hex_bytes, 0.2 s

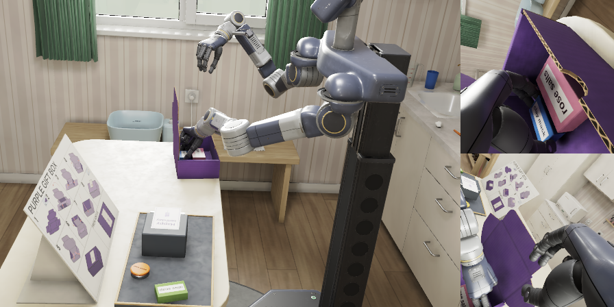R -45 570 1937, -20 94 -29, -56 -35 -75, 34, tips 15 22 124, 23 71 125, 6 72 125, -10 40 65, -21 39 59. L -110 880 1835, -49 87 -8, 16 0 -99, 55, tips 15 -12 124, 24 -81 125, 7 -82 125, -10 -43 56, -22 -41 51. Base. Camera 1747, 3 43 90, 100 -7 0

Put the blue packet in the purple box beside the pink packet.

800800800800800800A5F8008008008008008008008008008008008008008008008167F982B800800800940800800800800800800800800800800800800800800800800800800
